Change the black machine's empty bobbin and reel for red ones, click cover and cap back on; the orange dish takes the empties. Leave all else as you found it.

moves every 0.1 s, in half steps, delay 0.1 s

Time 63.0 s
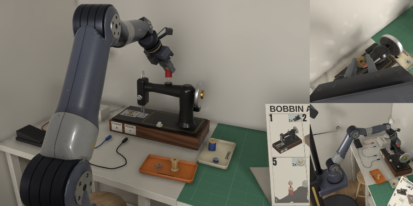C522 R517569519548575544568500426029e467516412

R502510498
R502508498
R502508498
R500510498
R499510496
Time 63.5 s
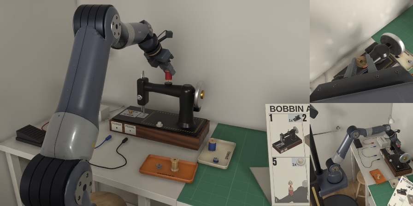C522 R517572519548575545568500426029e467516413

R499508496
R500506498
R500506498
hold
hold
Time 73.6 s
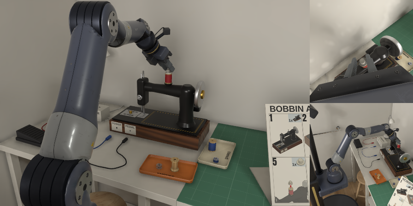C522 R516568519551572547568500427033e466514410

hold
hold
R499494496
R494478491
R487462482
R473456464
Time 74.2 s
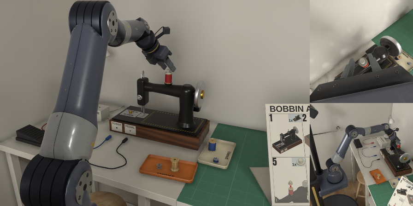C522 R516566518551572547568499427043e466514409

R462458448
R454466433
R450476423
R449480420
R450480422
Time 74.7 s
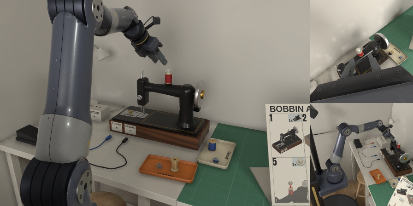C522 R505557504551571547568500427043e460504394

R456482433
R464486443
R474490458
R485492472
hold
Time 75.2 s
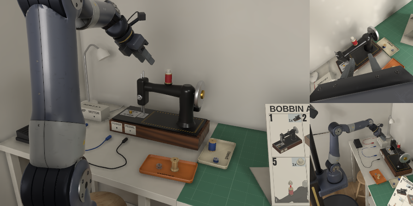C522 R494553487551571547568500427043e455499376

R497498496
R500500500
hold
hold
hold
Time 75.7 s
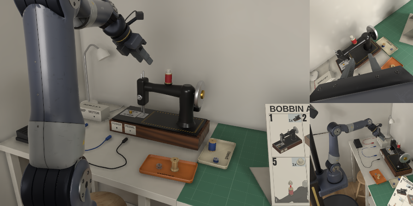C522 R493553485551572547568500427043e455498375

hold
hold
hold
hold
hold
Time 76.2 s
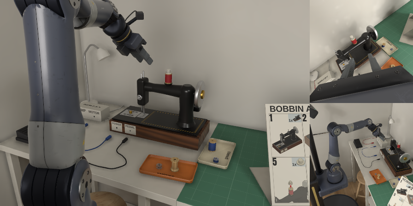C522 R493553485551572547568500427043e455498375

done
